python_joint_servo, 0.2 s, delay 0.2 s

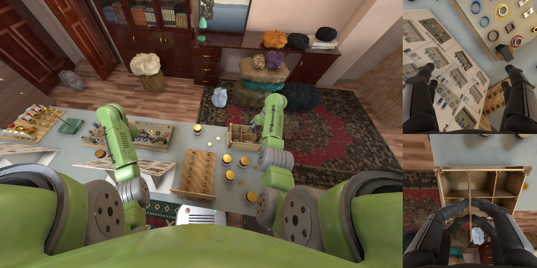R joints 17 13 48 36 41 -115 -64, 581 -335 156, 5 4 -100, 8 100 4, 0, tips 18 -6 145, 18 7 146, -18 7 146, -18 -6 146. L joints 24 -26 76 61 123 144 -129, 428 352 219, 0 0 -100, 67 -74 0, 126, tips 18 74 147, 18 -74 147, -18 -74 147, -18 74 147. Torso joints 836. Base. Camera 102 1 871, 52 1 -85, 2 -100 0
right.servo_j([0.292, 0.221, 0.833, 0.626, 0.718, -2.012, -1.113])
right.gripper.move(0.000)
right.move_thumb(0.018, -0.006, 0.145)
right.move_index(0.018, 0.007, 0.146)
right.move_middle(-0.018, 0.007, 0.146)
right.move_ring(-0.018, -0.006, 0.146)
left.servo_j([0.418, -0.446, 1.327, 1.059, 2.145, 2.514, -2.244])
left.gripper.move(0.126)
left.move_thumb(0.018, 0.074, 0.147)
left.move_index(0.018, -0.074, 0.147)
left.move_middle(-0.018, -0.074, 0.147)
left.move_ring(-0.018, 0.074, 0.147)
torso.move(0.836)
base.move(0.000, 0.000, 0.000)

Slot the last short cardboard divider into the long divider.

right.servo_j([0.287, 0.211, 0.837, 0.626, 0.713, -2.010, -1.091])
right.move_thumb(0.018, 0.016, 0.132)
right.move_index(0.018, -0.026, 0.123)
right.move_middle(-0.018, -0.022, 0.128)
right.move_ring(-0.018, 0.023, 0.128)
left.servo_j([0.417, -0.444, 1.327, 1.058, 2.145, 2.514, -2.243])
